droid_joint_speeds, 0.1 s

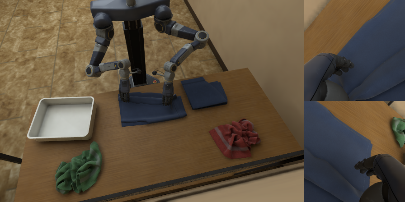R joints 39 46 -78 115 18 -104 66, 449 -129 63, -6 2 -100, 96 -26 -6, 96, tips 15 -12 123, 21 106 124, 4 106 126, -12 107 122, -27 103 103. L joints 43 86 -101 97 60 -55 47, 531 130 64, -6 2 -100, -95 31 6, 96, tips 15 12 123, 21 -106 124, 4 -107 125, -13 -107 122, -28 -104 102. Torso joints 529. Base. Camera 1128 -76 1079, -50 9 -86, 20 98 -1

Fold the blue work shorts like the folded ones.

[-0.18, 0.03, 0.22, -0.16, 0.21, -0.12, 0.05, 0.00, 0.000, 0.000, 0.000, 0.000, 0.000, 0.000, 0.000, 0.000, 0.000, 0.000, 0.000, 0.000, 0.000, 0.000, 0.000, -0.16, 0.08, 0.07, -0.19, 0.40, -0.22, -0.18, 0.00, 0.000, 0.000, 0.000, 0.000, 0.000, 0.000, 0.000, 0.000, 0.000, 0.000, 0.000, 0.000, 0.000, 0.000, 0.000, 0.000, 0.000, 0.000, 0.00]
